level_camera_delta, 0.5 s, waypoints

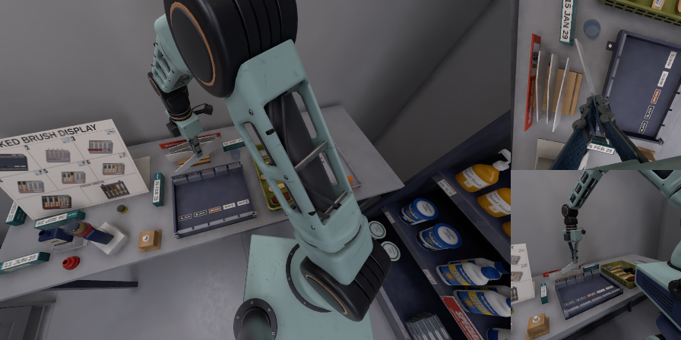R -216 550 423, -1 100 0, 70 0 -72, 2. Base. Camera 695, 0 85 53, 100 0 0

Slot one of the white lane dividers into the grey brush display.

R570493446499433500499
